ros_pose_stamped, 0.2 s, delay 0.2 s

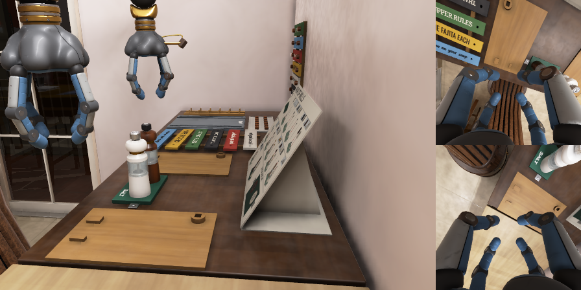R 516 -274 241, 0 0 -100, 97 -25 0, 60, tips 0 -40 179, 40 0 179, 0 40 179, -40 0 179. L 534 192 246, 0 0 -100, 92 -40 1, 60, tips 0 40 179, 39 0 178, 0 -39 179, -40 0 179. Base. Camera 862 -802 390, -11 95 -30, 99 11 -1
right_pose: {position: {x: 0.5159, y: -0.2738, z: 0.2411}, orientation: {x: -0.789, y: -0.614, z: -0.001, w: 0.001}}
right_gripper: {position: 0.0599}
right_thumb: {thumb_x: 0.0000, thumb_y: -0.0397, thumb_z: 0.1791}
right_index: {index_x: 0.0399, index_y: 0.0000, index_z: 0.1787}
right_middle: {middle_x: -0.0002, middle_y: 0.0398, middle_z: 0.1785}
right_ring: {ring_x: -0.0399, ring_y: -0.0003, ring_z: 0.1791}
left_pose: {position: {x: 0.5345, y: 0.1919, z: 0.2459}, orientation: {x: 0.838, y: 0.546, z: 0.001, w: 0.002}}
left_gripper: {position: 0.0596}
left_thumb: {thumb_x: 0.0000, thumb_y: 0.0399, thumb_z: 0.1787}
left_index: {index_x: 0.0394, index_y: -0.0001, index_z: 0.1784}
left_middle: {middle_x: 0.0001, middle_y: -0.0393, middle_z: 0.1788}
left_ring: {ring_x: -0.0398, ring_y: -0.0004, ring_z: 0.1793}
base: {forward: 0.0000, left: 0.0000, turn_left: 0.000}

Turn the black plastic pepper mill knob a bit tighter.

finished: true
